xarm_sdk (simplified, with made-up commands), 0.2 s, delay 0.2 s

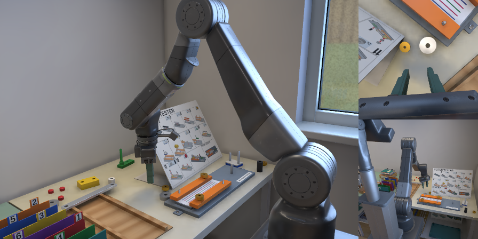R 566 -37 70, 0 -6 -100, -66 75 -5, 37. Base. Camera -115 690 508, 59 -77 -24, -80 -61 -1
arm.set_servo_cartesian([566.5, -37.1, 69.7, -177.2, -2.1, -138.8])
arm.set_gripper_position(283)
base.move(0.0, 0.0, 0.0)

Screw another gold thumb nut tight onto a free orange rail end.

arm.set_servo_cartesian([560.7, -50.6, 61.8, -176.2, -4.8, -123.3])
base.move(0.1, 0.1, 0.0)
